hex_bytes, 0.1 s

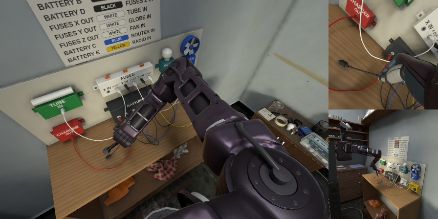R -181 611 327, 4 100 2, -49 1 87, 0, tips 12 35 105, 14 42 105, 6 38 53, -8 36 47, -18 35 43. Base. Head -37 50. Camera 1499, 0 77 64, 100 0 0

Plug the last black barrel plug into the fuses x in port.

7AE80A8A680581E7F5FFF800800800800800800800800800800800800800800800800800800800800
